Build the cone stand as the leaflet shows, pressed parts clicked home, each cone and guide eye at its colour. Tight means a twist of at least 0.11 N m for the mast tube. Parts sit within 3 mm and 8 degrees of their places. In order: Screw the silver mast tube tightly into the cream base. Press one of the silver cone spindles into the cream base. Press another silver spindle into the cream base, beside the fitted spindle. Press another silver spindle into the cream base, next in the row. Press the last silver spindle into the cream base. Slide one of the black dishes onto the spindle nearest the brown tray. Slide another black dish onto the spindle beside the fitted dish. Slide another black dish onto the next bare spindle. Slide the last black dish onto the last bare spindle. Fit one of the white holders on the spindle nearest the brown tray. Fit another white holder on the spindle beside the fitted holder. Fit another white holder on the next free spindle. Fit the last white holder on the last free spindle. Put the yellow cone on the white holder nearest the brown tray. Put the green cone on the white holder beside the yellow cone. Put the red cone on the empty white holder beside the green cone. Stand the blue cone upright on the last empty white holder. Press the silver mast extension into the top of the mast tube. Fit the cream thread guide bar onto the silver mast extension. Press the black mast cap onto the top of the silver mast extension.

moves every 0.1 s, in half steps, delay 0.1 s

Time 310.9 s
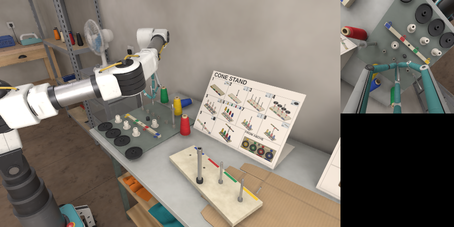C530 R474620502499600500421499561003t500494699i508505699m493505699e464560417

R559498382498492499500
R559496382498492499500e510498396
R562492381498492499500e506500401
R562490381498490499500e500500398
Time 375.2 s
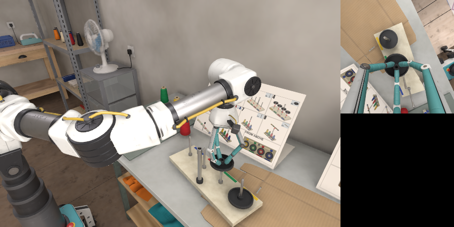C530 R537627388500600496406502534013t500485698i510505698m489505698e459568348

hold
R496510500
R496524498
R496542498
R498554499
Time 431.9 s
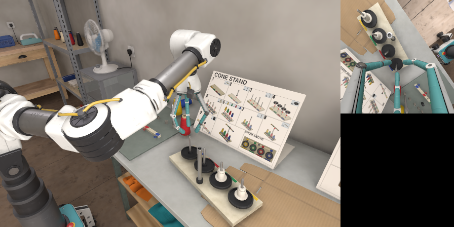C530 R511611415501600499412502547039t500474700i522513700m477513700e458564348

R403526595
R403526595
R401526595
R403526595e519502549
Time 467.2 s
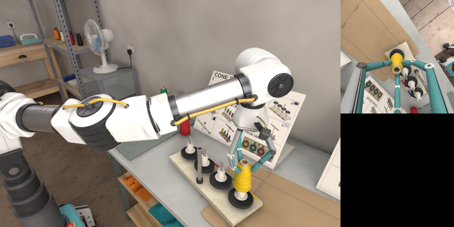C530 R549616369501600500410501544032t500477699i518511699m480512699e460561353

R495530502
R496528500
R494520499
R493510501
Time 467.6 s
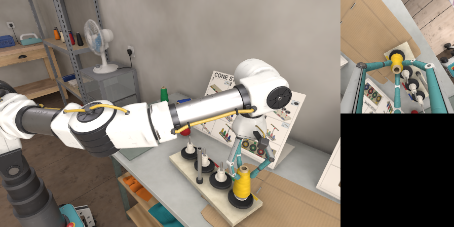C530 R549622369501600500410501544032t500477699i518511699m480512699e460564351

R495502502
hold
Rt500509498i486493495m516490494
hold
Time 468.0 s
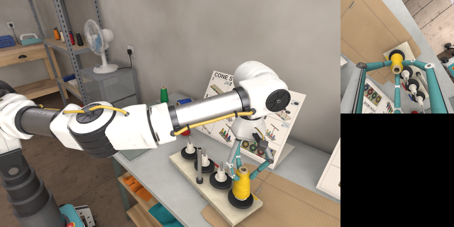C530 R549623369502600500410501544032t500477699i518511699m480512699e460564351

Rt500507499i490495497m512493496
Rt500503499i497499499m504498499
Rt500500499i501501500m500501500
Rt500499499i501501500m499501500
Rt500498500i501501500m499501500
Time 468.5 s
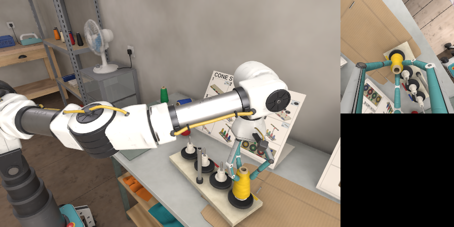C530 R549623369502600500410501544035t500476698i520511698m479513699e460564351

Rt500498500i502501500m498501500
Rt500494501i506504500m495503500
Rt500493501i507504501m493503500
Ri506503501
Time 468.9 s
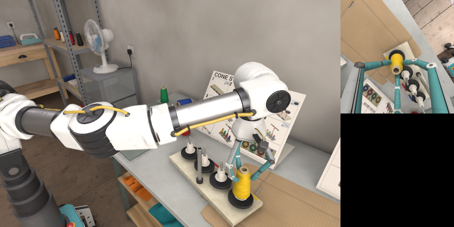C530 R549623369501600500410501544044t500471699i524514699m475515699e460564351

Ri503502501
R495494502
R495480502
R495460502i501500500
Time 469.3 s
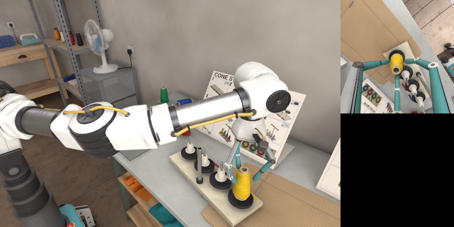C530 R549623369501600500410501544053t500467699i528516700m471516699e460564351

R494436504
R490422511
R484428532
R474444559501500498500e504478515
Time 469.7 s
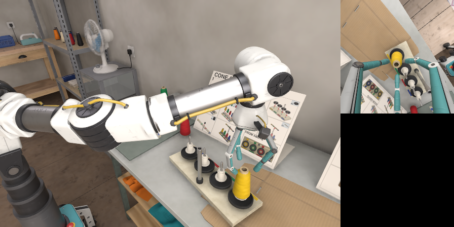C530 R548613370502600501410501544053t500467699i529516700m471516699e460561353

R467468588503498499500e502494505
R459488609504498497500e503504499
R454500624505498498500
R451502630505500498500
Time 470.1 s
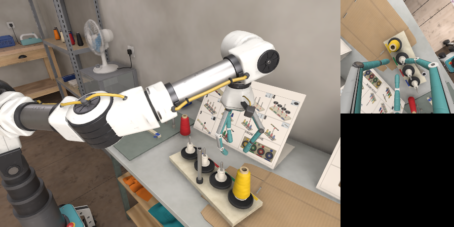C530 R543608385503600502410502544053t500467699i529516700m471516699e460559353

R450500631508500497500
R448502632
R449504633508498497500
R451506634
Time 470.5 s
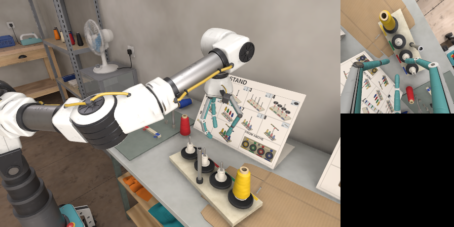C530 R536609408505600505410502544053t500467699i529516700m471516699e461560354

R452506632505500498500
R450506631505500498500
R450506631506500496500e516500550
R450506631506498496500e514496553
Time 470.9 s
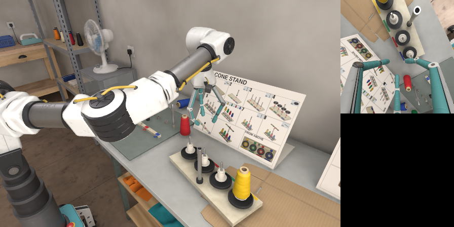C530 R528610431506600508410503543053t500467699i529516700m471516699e463561361

R450506631506498496500
R451506634508500497500
R452508632
R452508632505500498500
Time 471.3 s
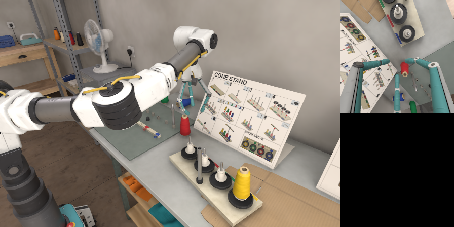C530 R519612457508599511410503543053t500467699i529516700m471516699e467561375

R452506632506498496500
R450506631506498496500
R450506631506498496500
R450506631506500496500
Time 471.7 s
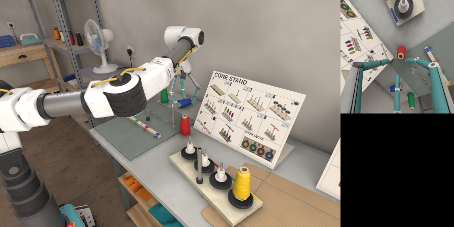C530 R512614477510599514410503543053t500467699i529516700m471516699e468561386

R452506632506500496500
R452506632506500496500
R452508632506500496500
R452508632506500496500
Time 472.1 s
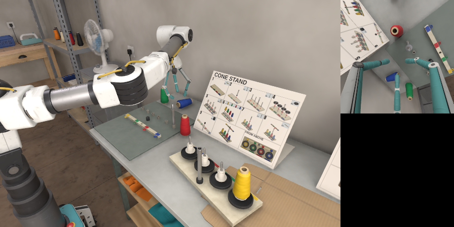C530 R505615500511598517410503543053t500467699i529516700m471516699e467561403

R450508631506500496500
R450506631506498496500
R450506631507498495500
R452506632
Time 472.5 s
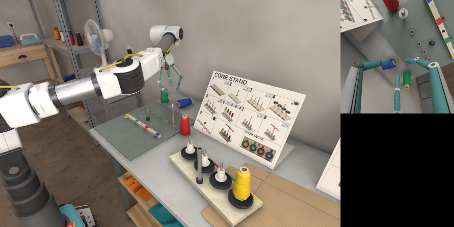C530 R497617523513597520409503542053t500467699i529516700m471516699e463561422

R452506632507500495500
R451506630
R455508621507500495500
R461510605
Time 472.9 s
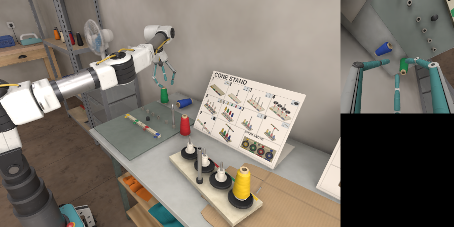C530 R489619546514596523409504542053t500467699i529516700m471516699e453561442

R469522578504500495500
R478534551
R488538525
R494532508
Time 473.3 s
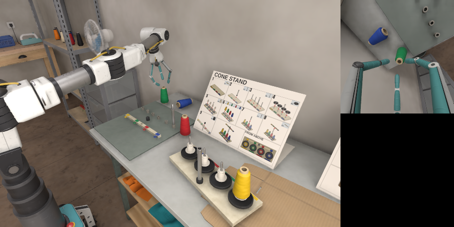C530 R484623559516596524409504542053t500467699i529516700m471516699e441562457

R497522501
R496514498
hold
hold
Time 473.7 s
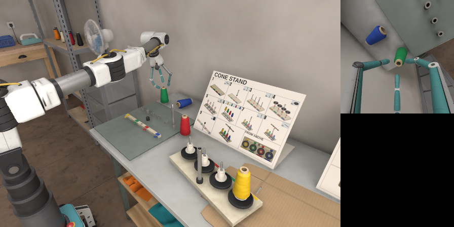C530 R484627560516596525409505542053t500467699i529516700m471516699e440564458

hold
R494510499
R494522499
R494536499497500501500
R496540500
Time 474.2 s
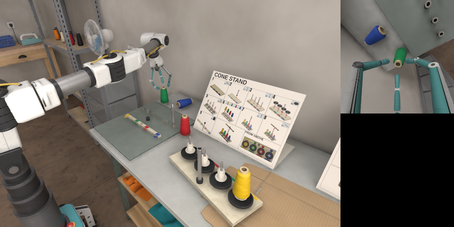C530 R484629560516596525409505542053t500467699i529516700m471516699e441565458

R496540500
R496534498
R497522496
hold
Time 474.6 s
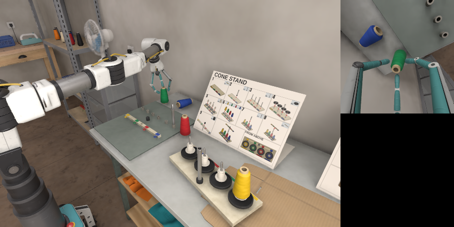C530 R484636560516596524409505542053t500467699i529516700m471516699e439569459

hold
hold
Rt500502500i497499500m502499500
Rt500508500i492496500m507496500
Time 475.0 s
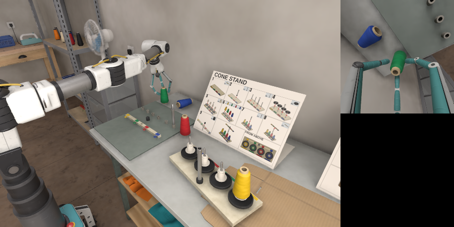C530 R484638560516596524409505542053t500467699i529516700m471516699e440570459

Rt500511500i490495500m510495500
Rt500503500i495497499m504498500
Rt500507498i490494497m509495498
Rt500511496i484491494m515491495
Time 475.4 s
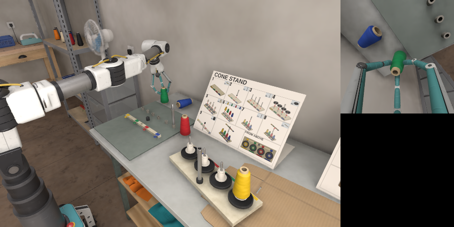C530 R484638560516596524409505542038t500474699i522513700m478513699e440570459

R496494498t500512496i485491495
R495482497t500511497
R495464496i487491496
R500448487i487490496
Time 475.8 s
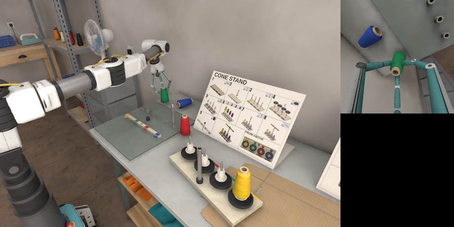C530 R484637560516596524409505542034t500477698i520513699m479512699e440569459

R504438473
R512432448500498500500
R519426423
R525426401500496500500
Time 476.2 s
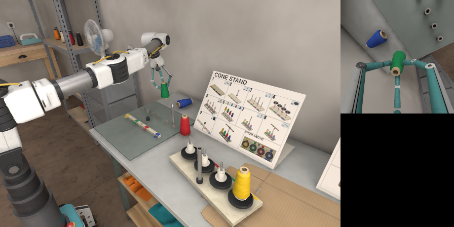C530 R486627555516596524409505542034t500476698i520512699m480512699e444565454

R528426391
R529430388
R530434386499498502500
R531436384499496502500
